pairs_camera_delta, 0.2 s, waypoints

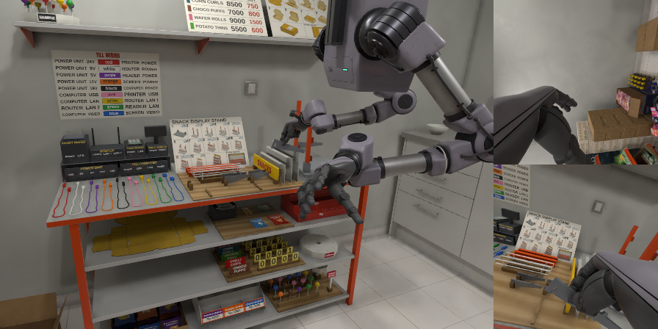R 162 -97 1423, -41 85 34, -17 -43 89, 0, tips 15 40 123, 21 53 126, 5 52 125, -12 43 56, -28 40 51. L 168 100 640, 2 74 -67, 96 18 23, 96, tips 15 12 123, 26 -105 124, 5 -106 125, -16 -106 122, -40 -102 103. Base. Camera 555, 2 -96 -29

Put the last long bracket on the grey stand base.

R: position x=+2 y=-1 z=+2 rotation rx=+0.1 ry=+0.0 rz=-0.1 thumb thumb_x=+8 thumb_y=+39 thumb_z=-24 index index_x=-2 index_y=-26 index_z=-14 middle middle_x=+0 middle_y=-19 middle_z=-12 ring ring_x=+0 ring_y=-1 ring_z=+0 little little_x=+0 little_y=+0 little_z=+0 | L: position x=+2 y=+0 z=+2 | base forward=-31 left=-26 turn_left=-1.8
